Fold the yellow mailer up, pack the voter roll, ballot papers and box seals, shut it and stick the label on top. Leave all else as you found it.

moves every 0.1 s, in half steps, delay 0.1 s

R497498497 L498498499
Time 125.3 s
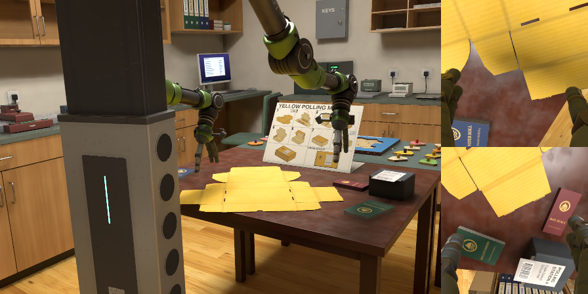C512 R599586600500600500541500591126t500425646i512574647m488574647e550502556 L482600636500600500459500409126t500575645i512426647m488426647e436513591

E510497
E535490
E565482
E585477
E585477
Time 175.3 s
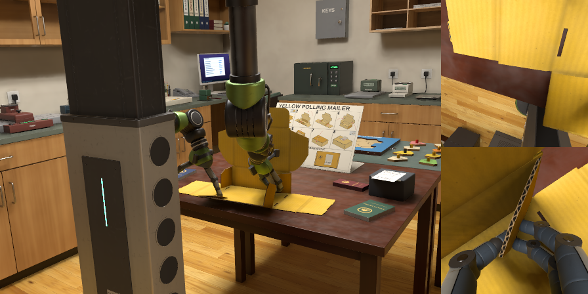C512 R543619611542588522550498413000t500492644i512514647m488503644e515537505 L473614609478597511583524449126t500600629i512397628m488398629e414537550

L502504503t500505496
Lt500505495
L502500503t500496502i500505503m500505503
L500484512506500498500t500487509i500514509m500513508
L494466523514500496500t500487509m500513508
L480448542526500492500t500488509i500512507m500512508
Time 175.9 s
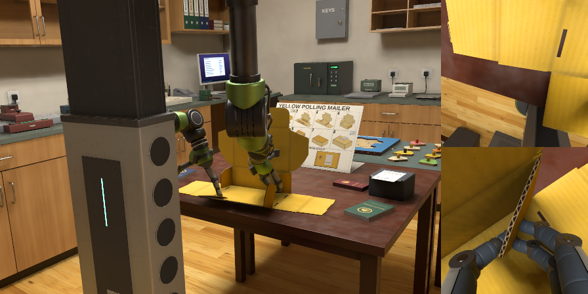C512 R543619611542588522550498413000t500492644i512513647m488503644e515537505 L473614610478597512583524449126t500597631i512403632m488403632e414537550

L463438557536500489500t500488509i500509506m500510507
L446442564546498489500t500488508i500513508m500512508
L431456559548496490500t500486506i500511507m500513507
L425474542549490492500t500485504i500512506m500513506
L428486521545484492500t500488502i500511503m500512503
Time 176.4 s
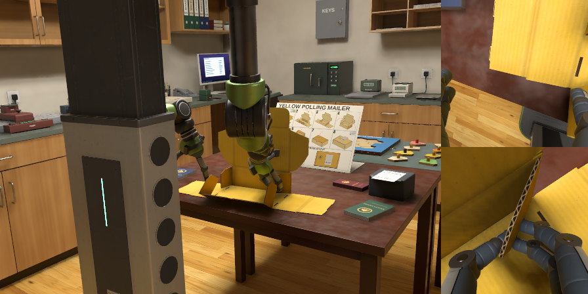C512 R543619611542588522550498413000t500492644i512514647m488503644e515537505 L466603620485593534585530456126t500578644i512420643m488421644e408535541

L447486506525480491500t500487500i500511501m500511501
L469480496504480488500t500489500i500513501m500512500
L488478493486482485500t500489500i500512500m500511500
L502480489476482482500t500489500i500512500m500512500
L513484487472482483500t500489500i500512500m500512500
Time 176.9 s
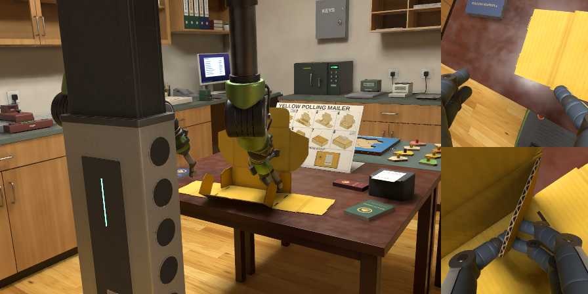C512 R543619611542588523550498413000t500492644i512513647m488503644e515537505 L455599622487588545592528471102t500558646i512439647m488440647e404531529

L519488485471482481500t500489500i500512500m500512500
L523492485469482482500t500489500i500512500m500512500
L526494485471480481500t500489500i500512500m500512500
L526496485471480481500t500489500i500512500m500512500
L526498485471480481500t500488500i500512500m500512500
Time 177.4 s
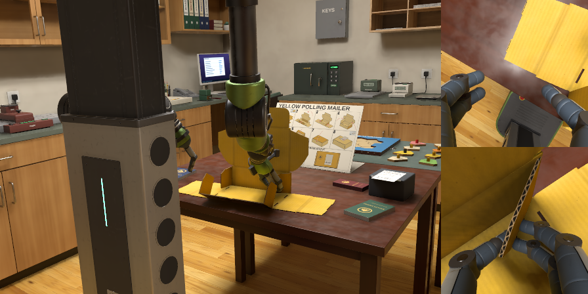C512 R543619611542588523550498413000t500492644i512514647m488503644e515537505 L458597618494596526597511479068t500542646i512456647m488457647e408532530

L526498485471482481500t500488500i500512500m500512500
L525498486471482481500t500487500i500512500m500512500
L526500485469482482500t500494500i500512500m500512500
L525502486469480482500t500494500i500505500m500505500
L527502487471480481500i500505500m500505500
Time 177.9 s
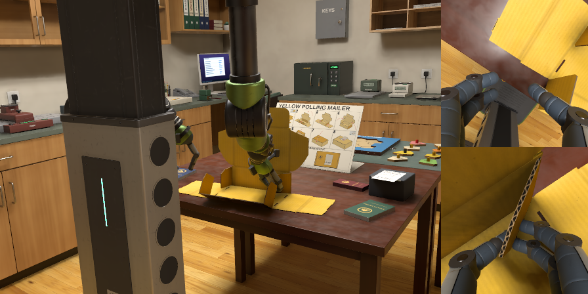C512 R543619611542588522550498413000t500492644i512513647m488503644e515537505 L463596614505600507600495492034t500525646i512474647m488474647e411534533

L525502486472480483500t500496499i500502500
L526500485472480483500t500492497i500506498m500506498
L526500485472480483500t500499500i500502500m500501500
L526502485471480481500
L525502486471480481500t500504501
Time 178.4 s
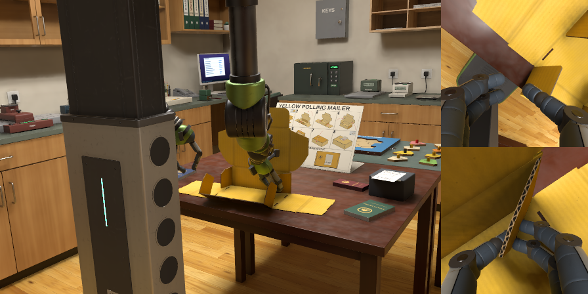C512 R543619611542588522550498413000t500492644i512514647m488503644e515537505 L468596610518598489598483508021t500518644i512480646m488481646e413534535

L525502486471482481500
L526504488471482481500t500501500
L526504488471480481500
L526504485471480481500
L526504485472480483500
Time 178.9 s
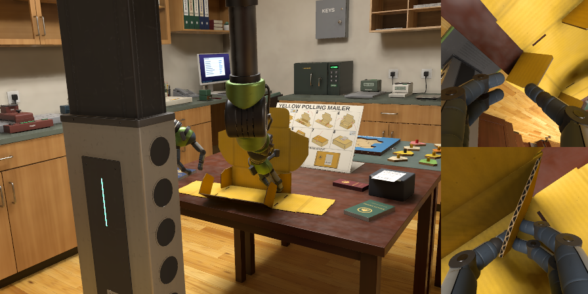C512 R543619611542588522550498413000t500492644i512514647m488503644e515537505 L473596607533591473593474525025t500522645i512479647m488480647e415535536

L526506485474480481500
L526508488472480480500
L526508488472480480500
L526508488471480481500
L527510487471480481500
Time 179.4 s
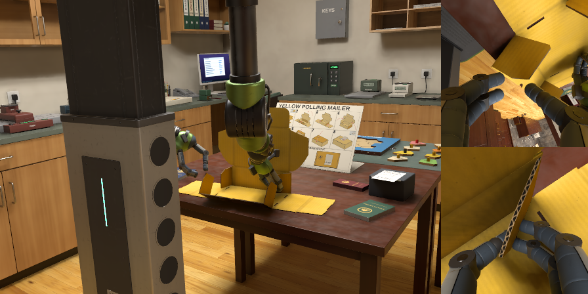C512 R543619611542588522550498413000t500492644i512514647m488503644e515537505 L478597603549579463585468542025t500522645i512479647m488480647e416535537

L527510487471480481500
L526512488472480480500
L525514491474480481500
L526516492474480481500
L527518494472480480500
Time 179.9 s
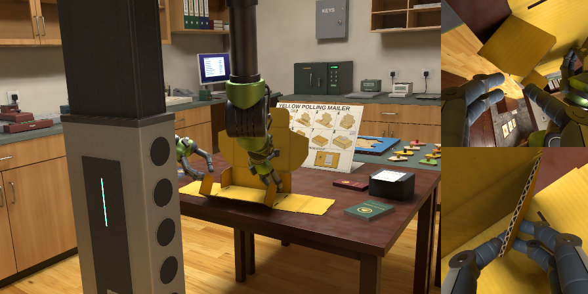C512 R543619611542588522550498413000t500492644i512513647m488503644e515537505 L483598600564564456573467559025t500522645i512479647m488480647e416535537

L526520492472480480500
L526522495474480479500
L524522494474480479500
L524524496474480479500
L523522495475482480500
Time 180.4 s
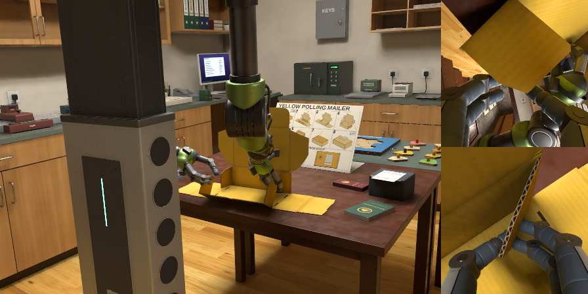C512 R543619611542588522550498413000t500492644i512514647m488503644e515537505 L488601598577545456560470574025t500522645i512479647m488480647e416536540

L518516498481486486500
hold
hold
hold
hold
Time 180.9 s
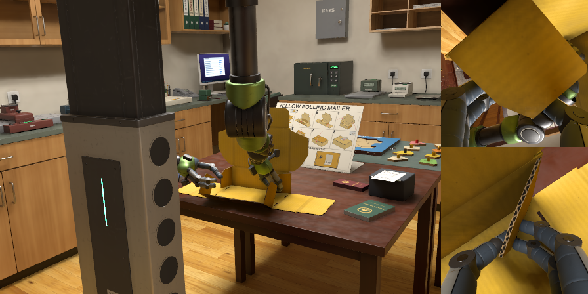C512 R543619611542588522550498413000t500492644i512514647m488503644e515537505 L491604597585533458550474582025t500522645i512479647m488480647e417536542

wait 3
L504502502
hold
hold
L503502501
hold
hold
L504508507
L509516513
L514522522
L519520528
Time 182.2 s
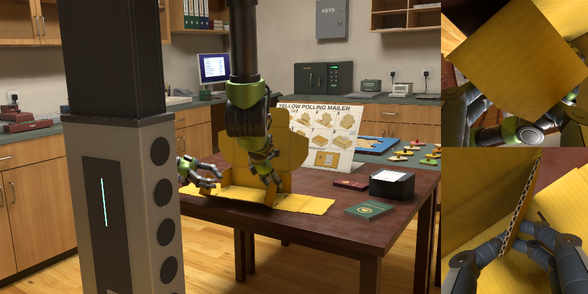C512 R543619611542588523550498413000t500492644i512513647m488503644e515537505 L492605598585533458550474582025t500522645i512479647m488480647e417536543

L521508532496500501500
L520494535493500500500
L522488538490500499500
L526486543488502496500i500504500
L531486547485504495500i500505500
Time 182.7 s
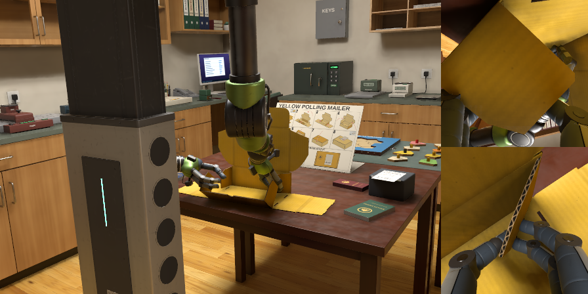C512 R543619611542588523550499413000t500492644i512513647m488503644e515537505 L494605602585532458550477584027t500522645i512476647m488480647e418537548

L533488550485504495500i500506499
L535494554483504497500i500507499
L535500554483504497500i500507499
L536506551483502497500
L533510547484502498500
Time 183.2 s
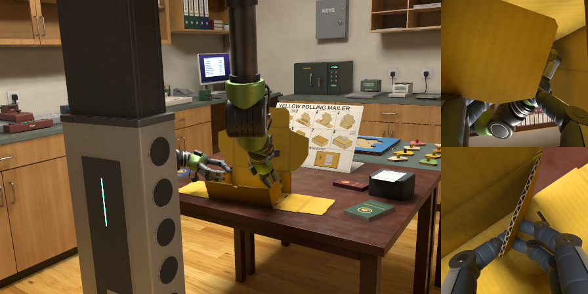C512 R543619611542588523550499413000t500492644i512513647m488503644e515537505 L499602610585527454551486585025t500522645i512479647m488480647e421538558

L530512542484502498500
L527514537486502500500
L522516526483500504500i500502500
L518518520481500508500i500501500
L515520512479500511500
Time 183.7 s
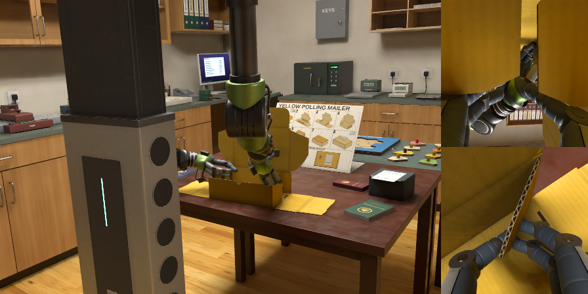C512 R543619611542588522550498413000t500492644i512513647m488503644e515537505 L505604619584521450552497585024t500522645i512482646m488480647e426537571

L514520507479500511500i500501500
L519518500484500508500i500501500
L525518491489500505500i500501500
L534518483492502503500
L539520479
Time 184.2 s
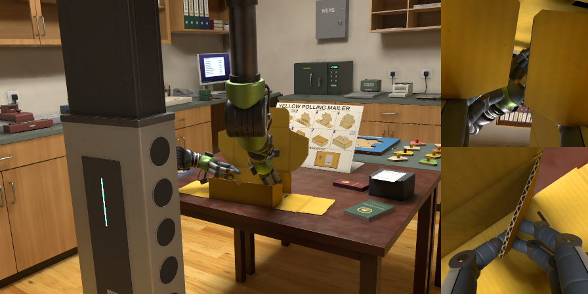C512 R543619611542588523550498413000t500492644i512513647m488503644e515537505 L508605620583522448551509586024t500521645i512481647m488480647e428536574

L541522475491502501500
L540522474i500500501
L529522474i500499500
hold
L506516487
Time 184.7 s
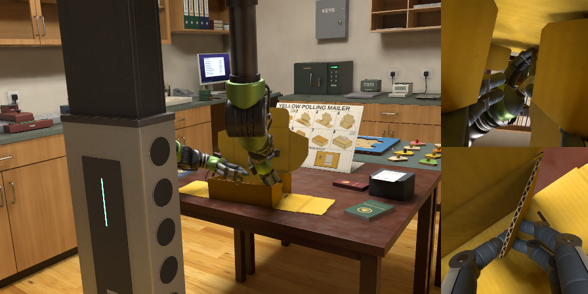C512 R543619611542588522550498413000t500492644i512513647m488503644e515537505 L515606617582524448551510585025t500522645i512480647m488480647e430536574

hold
hold
R501516497t500520490i500479492m500489495
R498504497t500507497i500492498m500496499 L501516490491500497500
R490486492t500499500i500501500m500501500 L501516490492500495500
R482464488t500498500i500502500m500502500 Lt500498500
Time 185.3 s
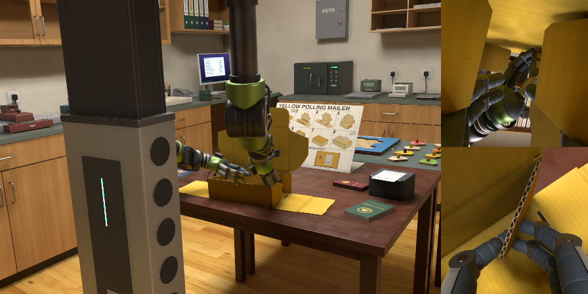C512 R543619611541588522550498413000t500492645i512513647m488503644e515537505 L517607616582524448551510585026t500522645i512479647m488480647e430536573

R469438482t500497500i500504500m500504500 L495514489492500495500
R461414480t500497499i500504499m500504499 L493512490493500493500
R455402475t500495500m500509501
R461398470500498500500t500495500i500500499 L493512493496500493500t500501500
R508410450496494498500i500498500m500507502
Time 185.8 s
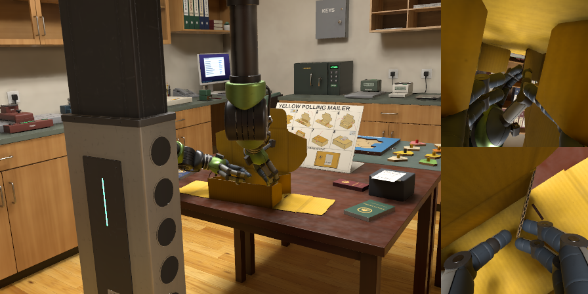C512 R538608607540589522551498414009t500487645i512518647m488508644e513538497 L517607616582524448552509585023t500520645i512480647m488480647e430536573

R562430431492490495500
R606452414488486493500
R629468409486484493500m500501501 Lt500502501
R638482408486482493500 Li500499500
R642494410486482493500
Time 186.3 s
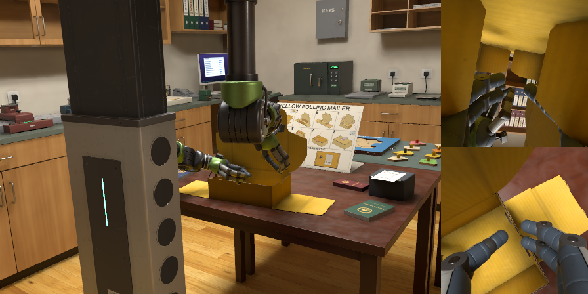C512 R549594594541589520557493418015t500483645i512517647m488515646e510537487 L517607616582524448552508585024t500521646i512480647m488480647e430536574

R645502410486482493500 Lt500501500i500498500
R646508412487482492500
R643524412487482492500 Lt500500499
R638544412486482493500
R630566413486482493500
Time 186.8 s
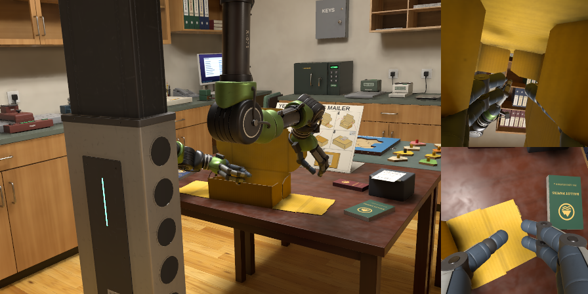C512 R577594577542589518566483427016t500483645i512517647m488516647e507537490 L517607616582524448552508585025t500522646i512480646m488480647e430536574

R622584416485482491500 Li500498500
R616596417485482491500
R607594423486484493500
R577570442490488495500
hold
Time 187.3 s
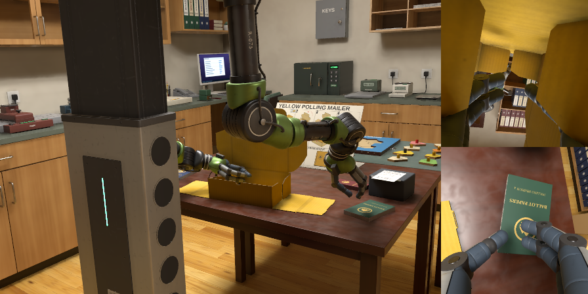C512 R602610560545588516574474438016t500483645i512517647m488516647e516538499 L517607616582525448552508585025t500522645i512480646m488480647e430536573

R515514486 L490510492
hold
hold
hold
hold
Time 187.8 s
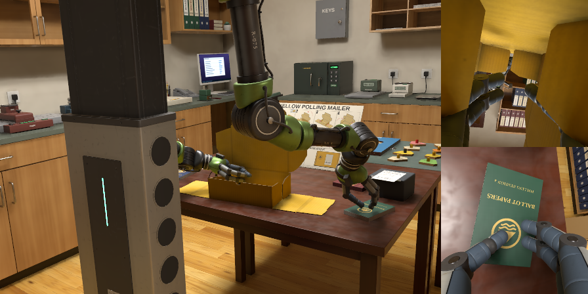C512 R607615556545588515575471441016t500483645i512517647m488516647e520537501 L517607616582525448552508585025t500522645i512479646m488480647e430536573

hold
Li500499501
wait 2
Rt500491501i500508500m500509500 Lt500500501i500499500
R498498501t500483501i500516500m500517500
Rt500476500i500523499m500524500
Rt500473500i500527500m500527500
Rt500469499i500528499m500528499
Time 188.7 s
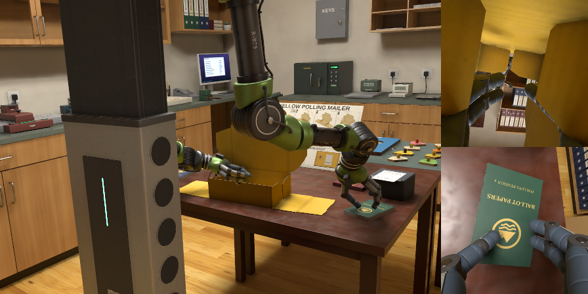C512 R607615556545588514575471441043t500469646i512530647m488530647e520537501 L517607616582524448552508585025t500521646i512480647m488480647e430536573

Rt500465498i500527500m500528500
Rt500454493i500524500m500525500 Lt500501499
Rt500449483i500526495m500525495
Rt500463481i500529488m500528488
Rt500480485i500531483m500531483
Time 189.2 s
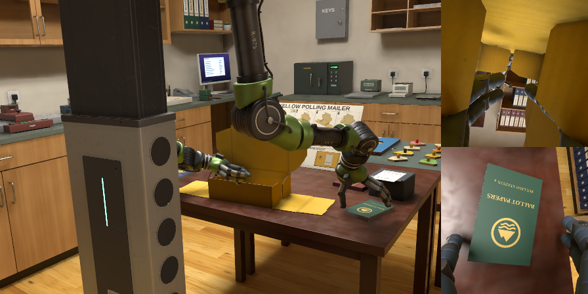C512 R607614556545588515575472441126t500424645i512567647m488567647e521537501 L517607616582524448552509585025t500522646i512480647m488480647e430536574

Rt500492492i500524485m500524485 Li500498499
Rt500497497
R497502499
R493518497 L490510492495500492500i500498500
R490530495 L490510492499500491500
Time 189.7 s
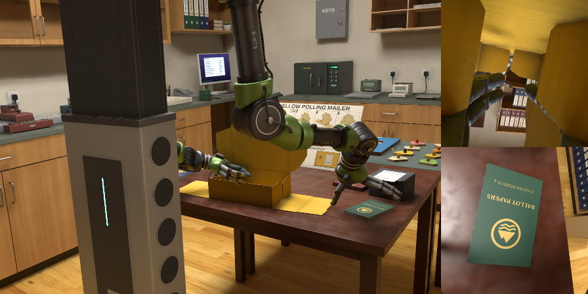C512 R607615556545588514575471441126t500397626i512602629m488601630e520537501 L517607616582524448552508585025t500522645i512480646m488480647e430536573

R486528500 L490512492501500490500
R483518504 L489512490501500490500i500498501
R483504506
R484498505 Lt500500501i500498501
R487484506496500501500
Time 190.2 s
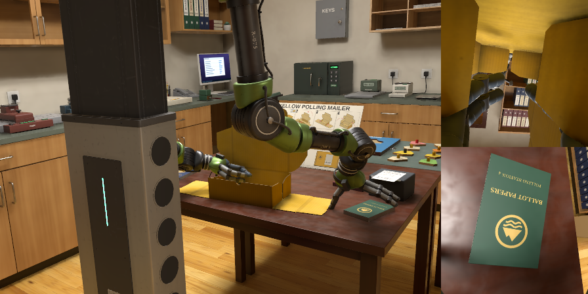C512 R605619556545588515575472440126t500397627i512602629m488600630e520537501 L518607616582524448552505585026t500522645i512480646m488480647e431536574

R487470506493500500500 Lt500499501
R487456509491500501500t500497497 Lt500499500
R483450511491500504500
R480450513492500505500t500496496
R477452515492502505500t500494495 Lt500500499
